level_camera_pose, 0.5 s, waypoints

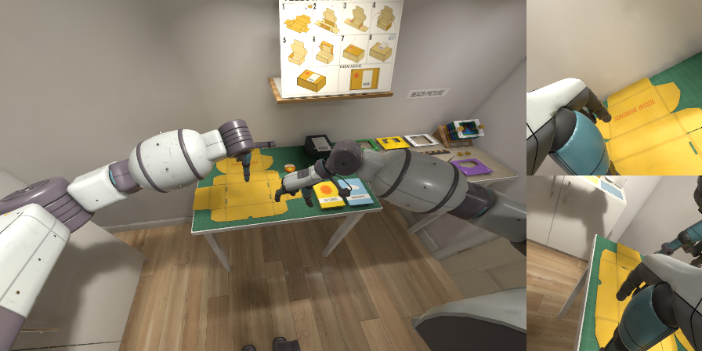R 111 557 362, -1 100 0, -98 -1 17, 72, tips 21 -8 153, 22 114 154, 8 54 93. L -81 508 500, 0 100 2, 28 2 -96, 73, tips 22 6 154, 22 -121 155, 8 -54 93. Base. Head -9 49. Camera 687, 0 75 66, 100 0 0
R528639341499600500402499517072t500500500i500500500m500500500 L480627375500600502528502404073t500500500i500500500m500500500 B500500500 E500500

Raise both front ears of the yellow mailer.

R527642344497600500401497512047t500517500i503480483 L472633368503600503489504401046t500481497i500520495
